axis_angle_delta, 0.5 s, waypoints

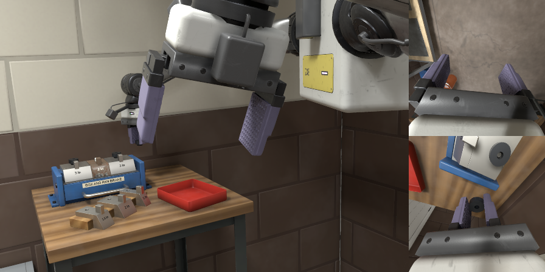R 531 -416 144, 1 0 -100, 87 -49 0, 27. L 328 452 310, 28 -16 -95, -93 -30 -23, 94. Base. Camera 327 812 371, 0 -98 -18, -100 1 -5

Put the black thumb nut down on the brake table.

right position: -7.1 -3.5 -1.4; rotation: 0.00 0.01 -1.00 25.4; gripper: 1.8
base: 0.0 0.0 0.0
